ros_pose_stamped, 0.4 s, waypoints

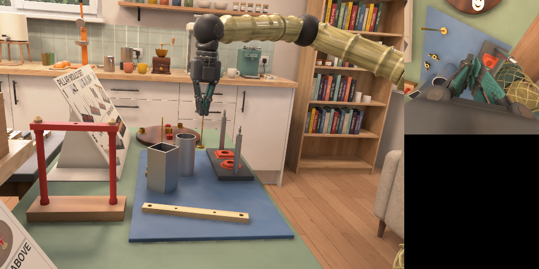R 824 -110 173, 1 0 -100, -92 -38 -1, 3. Camera 692 849 378, 13 -95 -28, -99 -15 7
pose: {position: {x: 0.8236, y: -0.1101, z: 0.1732}, orientation: {x: -0.832, y: 0.555, z: -0.004, w: 0.002}}
gripper: {position: 0.0027}

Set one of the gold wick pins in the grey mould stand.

pose: {position: {x: 0.7506, y: -0.1315, z: 0.1695}, orientation: {x: -0.803, y: 0.596, z: 0.000, w: -0.002}}
gripper: {position: 0.0000}
